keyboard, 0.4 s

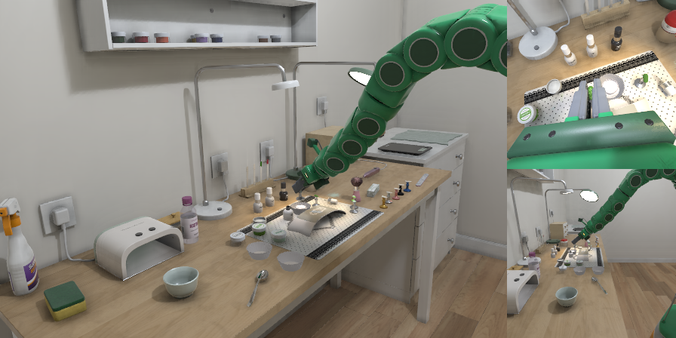R 127 404 1202, -47 64 61, 78 -1 62, 10. Camera 511, -1 27 96, 100 4 0

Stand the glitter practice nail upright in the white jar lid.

> a41 f3 s20 q5 x2
